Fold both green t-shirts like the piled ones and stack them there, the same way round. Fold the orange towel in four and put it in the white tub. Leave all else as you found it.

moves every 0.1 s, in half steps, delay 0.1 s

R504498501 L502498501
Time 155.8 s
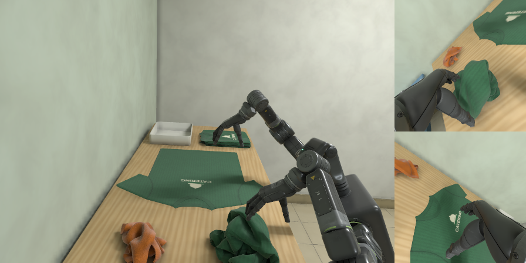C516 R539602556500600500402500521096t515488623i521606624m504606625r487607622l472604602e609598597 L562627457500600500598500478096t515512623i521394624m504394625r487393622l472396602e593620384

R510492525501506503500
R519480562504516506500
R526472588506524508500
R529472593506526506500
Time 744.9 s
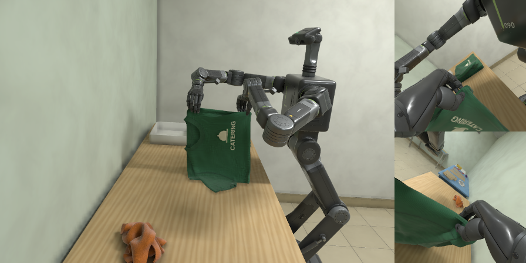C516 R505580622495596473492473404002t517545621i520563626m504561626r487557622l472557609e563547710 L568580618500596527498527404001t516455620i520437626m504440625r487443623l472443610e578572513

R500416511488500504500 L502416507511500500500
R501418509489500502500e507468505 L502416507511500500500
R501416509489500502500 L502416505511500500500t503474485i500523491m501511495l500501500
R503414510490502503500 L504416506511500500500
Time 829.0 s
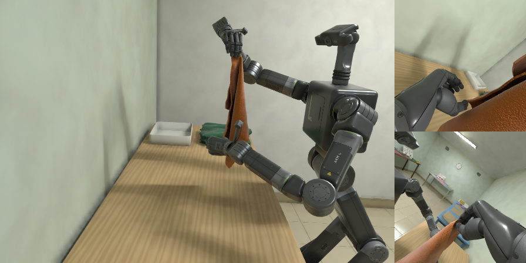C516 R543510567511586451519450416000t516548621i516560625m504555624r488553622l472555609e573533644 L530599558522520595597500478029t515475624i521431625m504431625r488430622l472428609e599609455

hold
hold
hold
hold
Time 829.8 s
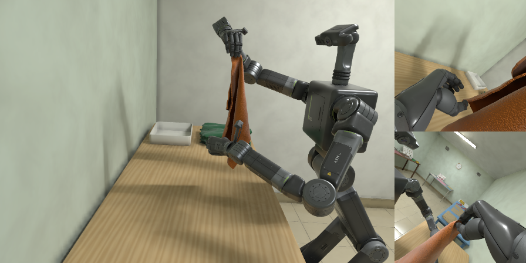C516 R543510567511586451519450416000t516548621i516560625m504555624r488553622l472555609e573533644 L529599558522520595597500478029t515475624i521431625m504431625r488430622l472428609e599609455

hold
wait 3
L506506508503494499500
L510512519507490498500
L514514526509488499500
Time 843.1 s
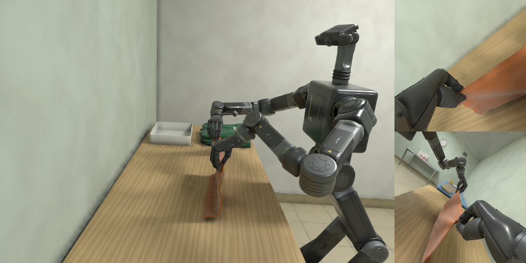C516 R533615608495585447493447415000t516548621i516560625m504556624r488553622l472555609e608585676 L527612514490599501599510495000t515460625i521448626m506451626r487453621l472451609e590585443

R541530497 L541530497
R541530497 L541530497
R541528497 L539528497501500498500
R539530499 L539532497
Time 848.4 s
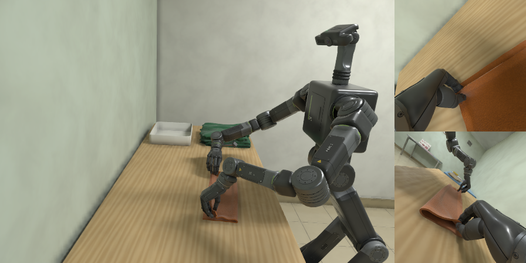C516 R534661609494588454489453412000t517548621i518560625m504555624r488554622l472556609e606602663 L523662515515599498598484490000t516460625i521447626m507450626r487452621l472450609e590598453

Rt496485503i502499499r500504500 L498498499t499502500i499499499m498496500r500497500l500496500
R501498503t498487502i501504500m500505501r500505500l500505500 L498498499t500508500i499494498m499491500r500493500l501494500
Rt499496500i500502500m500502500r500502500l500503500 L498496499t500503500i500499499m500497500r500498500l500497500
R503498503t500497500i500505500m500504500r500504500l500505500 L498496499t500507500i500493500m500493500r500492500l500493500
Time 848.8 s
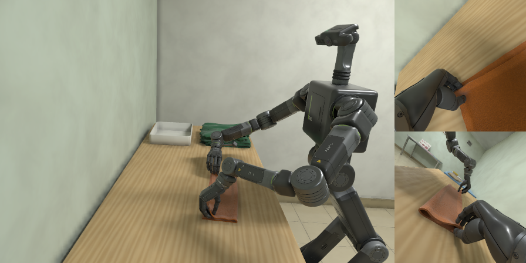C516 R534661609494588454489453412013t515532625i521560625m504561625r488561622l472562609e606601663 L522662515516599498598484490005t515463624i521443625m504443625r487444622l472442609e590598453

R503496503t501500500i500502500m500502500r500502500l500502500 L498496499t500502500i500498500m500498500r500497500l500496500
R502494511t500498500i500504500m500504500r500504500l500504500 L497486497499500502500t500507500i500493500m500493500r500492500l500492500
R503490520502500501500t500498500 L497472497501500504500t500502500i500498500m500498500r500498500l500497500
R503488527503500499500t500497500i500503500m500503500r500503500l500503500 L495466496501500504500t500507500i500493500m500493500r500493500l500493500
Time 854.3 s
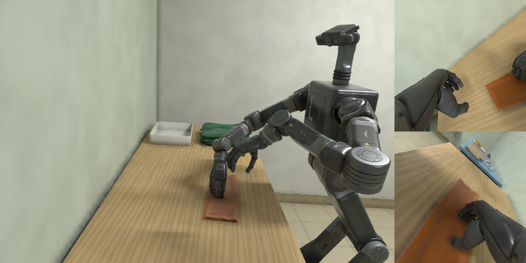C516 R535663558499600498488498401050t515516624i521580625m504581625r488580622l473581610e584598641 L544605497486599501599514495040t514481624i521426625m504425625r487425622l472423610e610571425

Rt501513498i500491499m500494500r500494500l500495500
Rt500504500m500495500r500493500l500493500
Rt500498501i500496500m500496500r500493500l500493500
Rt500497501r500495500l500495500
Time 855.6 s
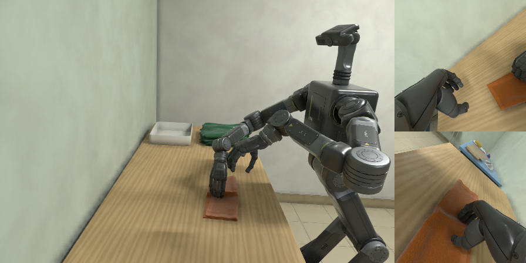C516 R535663557499600497488497401046t515516624i521578625m504577625r488578622l473579609e584598641 L544605497486599501599514495040t514481624i521426625m504425625r487425622l472423610e610571425

Rt501513498i500494499m500497499
Rt502520497i500491499m500495499
Rt502524494i500488498m500494498
Rt502521494i500488498m500494499r500497500l500498500
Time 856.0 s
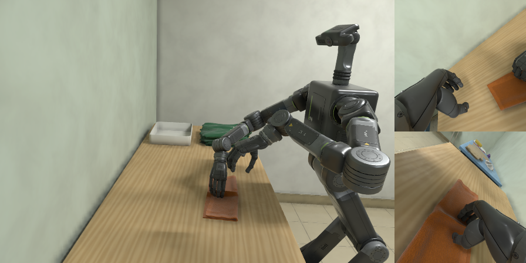C516 R535663558499600498488498401034t515525623i521574625m504575625r488573622l473574609e584598641 L544605497486599501599514495040t514481624i521426625m504425625r487425622l472423610e610571425

Rt501509498i500492499m500495500r500495500l500496500
Rt500499502i500496500r500495500l500495500
Rt499496502i500498500r500496500
Rt499494502i500499500m500500501r500499500l500499500
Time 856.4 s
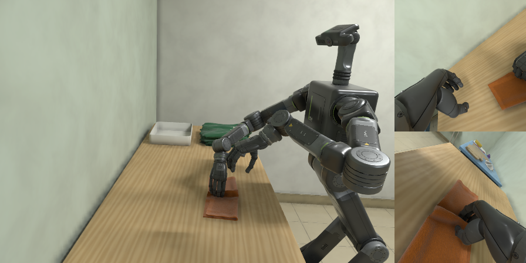C516 R535663557499600497488497401014t517539620i521567624m504569624r488568622l473570609e584598641 L544605497486599501599514495040t514481624i521426625m504425625r487425622l472423610e610571425

Rt499489503i500502501m500501501r500502500l500502500
Rt499487503i500504501m500502501r500504500l500504500
Rt499487502r500504500
Rt499488502i500504501
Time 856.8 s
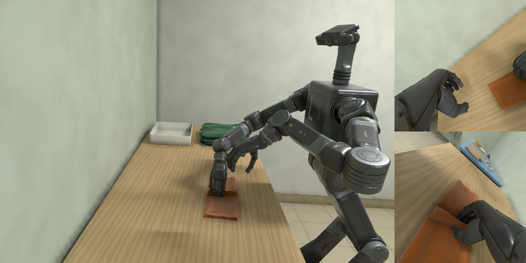C516 R535663557499600497488497401021t516532623i521567625m504569625r488568622l473571609e584598641 L544605497486599501599514495040t514481624i521426625m504425625r487425622l472423610e610571425

Rt499492502i500501501m500499501r500499500l500499500
Rt500497501i500501500m500501500r500497500l500498500
Rt501505499i500498499m500499500r500494500l500494500
Rt501511498i500495499m500498500r500494500l500494500
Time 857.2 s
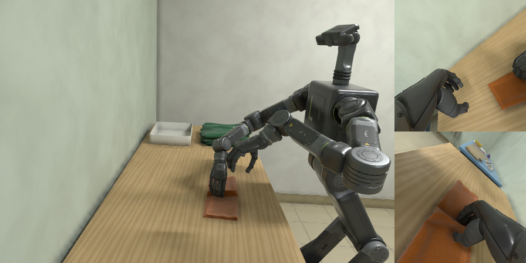C516 R535663557499600497488497401029t515525624i521569625m504569625r488569622l472571609e584598641 L544605497486599501599514495040t514481624i521426625m504425625r487425622l472423610e610571425

Rt501513497i500493499m500497499r500496500
Rt502520494i500490497m500495498
Rt503526490i499485496m500492498r500498500l500499500
Rl500499500
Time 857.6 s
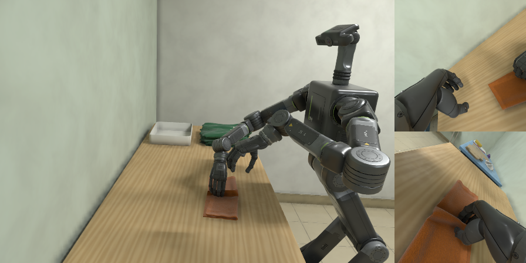C516 R535663558499600497488497401014t516536622i521565624m504566624r488564622l472566609e584598641 L544605497486599501599514495040t514481624i521426625m504425625r487425622l472423610e610571425

Rt503522489i499485495m500493498r500498500l500498500
Rt503525487i500483494m500491497r500497500l500497500
Rt504526487i500482494l500497500
Rt504526487
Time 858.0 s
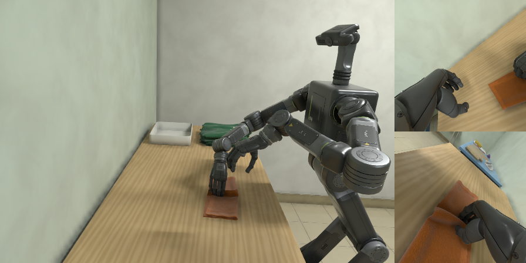C516 R535663557499600497488497401007t516541621i521563624m504564624r488561622l472563609e584598641 L544605497486599501599514495040t514481624i521426625m504425625r487425622l472423610e610571425

Rt504527486i499481493m500491497r500498500l500498500
Ri499480493m500490497r500497500l500498500
hold
Rm501490497
Rt504528485i499480492m501490496r500498499l500499500
Rt504529485i499479492l500499500
Rm500489496
Rr500498500l500499500
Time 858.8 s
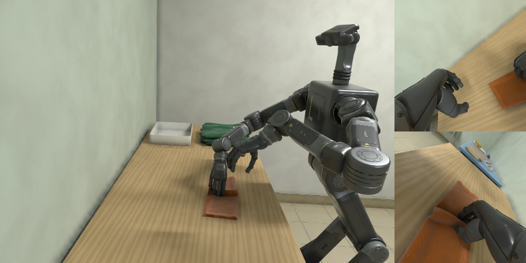C516 R535663557499600497488497401006t517541622i522562625m504562624r487558622l472560609e584598641 L544605497486599501599514495040t514481624i521426625m504425625r487425622l472423610e610571425

Rt503529484i497479492l500499500
Rt503530484r500497500
Rm501489496l500499500
Ri498478491
Rl500499500
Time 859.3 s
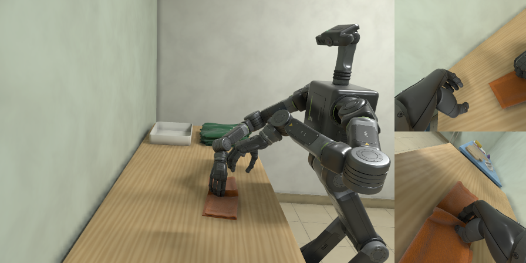C516 R535663557499600497488497401005t517541622i522562625m504562625r487557622l472558609e584598641 L544605497486599501599514495040t514481624i521426625m504425625r487425622l472423610e610571425

Rm501488495
R502504505
R503490503t503531483
R503472503
R501458503r500498499l501499500
R499452502
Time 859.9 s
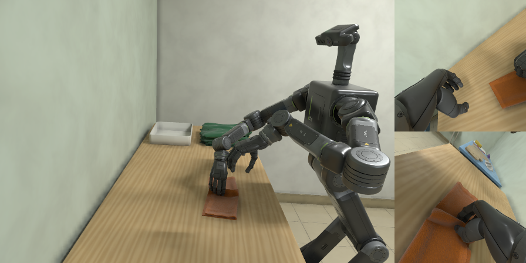C516 R536661557499600498488497401005t517541622i523562626m505561625r487556622l472557609e584597642 L543605497486599501599514495040t514481624i521426625m504425625r487425622l472423610e610571425

R499446502 L504496501
R501438503
R501434504498500499500e490468516
R500434506
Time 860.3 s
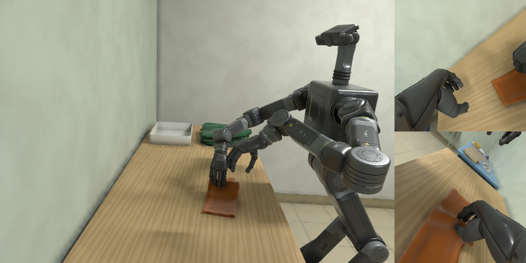C516 R535652558499600498488498401005t517542622i523562626m505561625r487556622l473556609e582593644 L544605497486599501599514495040t514481624i521426625m504425625r487425622l472423610e610571425

R500436506
R501434504498500499500i497477491
R501434504
R501434504
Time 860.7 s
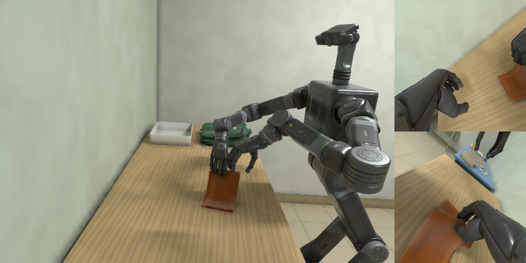C516 R535636558500600497488497401005t517542622i523562626m505561625r487555622l473556609e580586647 L544605497486599501599514495040t514481624i521426625m504425625r487425622l472423610e610571425

R501436504498500499500
R499434504497500501500r500498500l500499500
R501436504e491468507
R500434506e491466507
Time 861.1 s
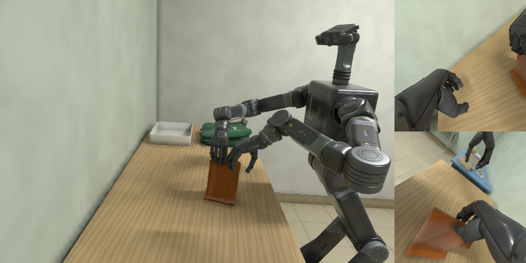C516 R535623559499600496488496401005t518541622i524561626m505561625r487555622l473556609e579581649 L544605497486599501599514495040t514481624i521426625m504425625r487425622l472423610e610571425

R500432513498500499500e493468508
R498428516t502532483e496468511
R497426520498500499500m500488495e498468512
R496426522496500501500e498468512
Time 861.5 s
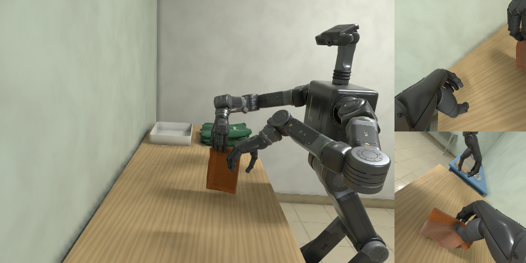C516 R534609561499600495488495401005t518541622i524561626m505561625r487554622l473555609e578574651 L544605497486599501599514495040t514481624i521426625m504425625r487425622l472423610e610571425

R496428522m500487495
R496428522t502532482i495477490
R497426520498500499500
R498430518497500501500i497476490
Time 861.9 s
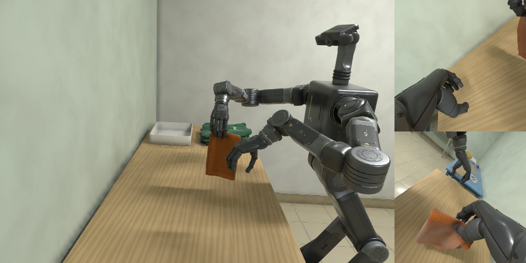C516 R533594565499600493488493401004t517542623i523562626m504561626r487554622l473555609e577567653 L544604497486599501599514495040t514481624i521426625m504425625r487425622l472423610e610571425

R499452515
hold
hold
hold
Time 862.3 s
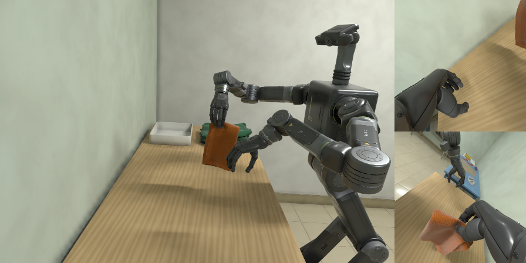C516 R532585567499600492488492401004t515542623i516562626m504560625r487554622l473555609e577563654 L544604497486599501599514495040t514481624i521426625m504425625r487425622l472423610e610571425

hold
hold
hold
hold
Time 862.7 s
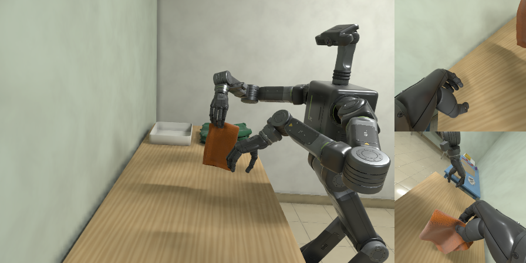C516 R532585567499600492488492401004t515542623i516562626m504560625r487554622l473555609e577563654 L544605497486599501599514495040t514481624i521426625m504425625r487425622l472423610e610571425

hold
hold
hold
hold
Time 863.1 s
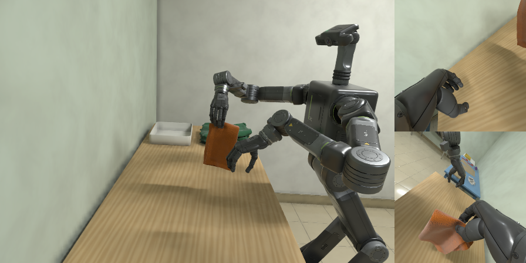C516 R532585567499600492488492401004t515542623i516562626m504560625r487554622l473555609e577563654 L544604497486599501599514495040t514481624i521426625m504425625r487425622l472423610e610571425

hold
hold
hold
hold
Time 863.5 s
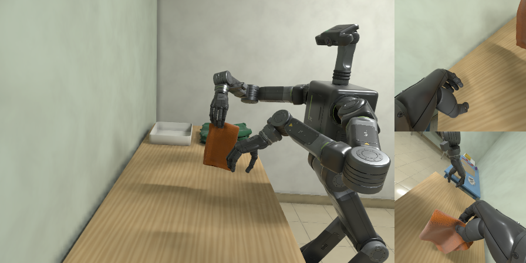C516 R532585567499600492488492401004t515542623i516562626m504560625r487554622l473555609e577563654 L544604497486599501599514495040t514481624i521426625m504425625r487425622l472423610e610571425

hold
hold
hold
hold
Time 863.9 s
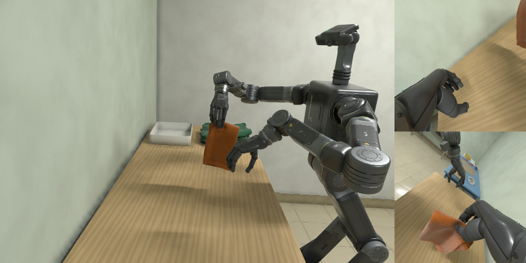C516 R532585567499600492488492401004t515542623i516562626m504560625r487554622l473555609e577563654 L544604497486599501599514495040t514481624i521426625m504425625r487425622l472423610e610571425

hold
hold
hold
hold
hold
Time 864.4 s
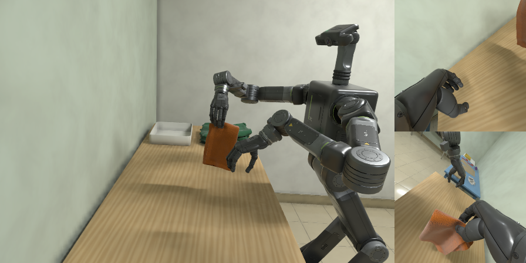C516 R532585567499600492488492401004t515542623i516562626m504560625r487554622l473555609e577563654 L544605497486599501599514495040t514481624i521426625m504425625r487425622l472423610e610571425

hold
hold
hold
hold
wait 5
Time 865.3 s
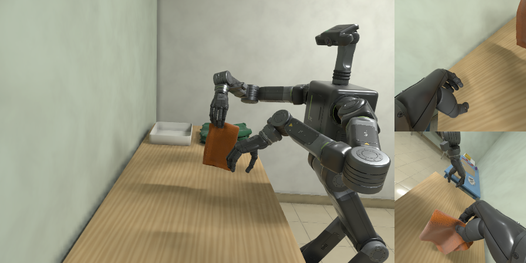C516 R532585567499600492488492401004t515542623i516562626m504560625r487554622l473555609e577563654 L544605497486599501599514495040t514481624i521426625m504425625r487425622l472423610e610571425

hold
R499496534500506500500
R495496568499512502500
R493498587499514502500
R493498587499514502500e540496550
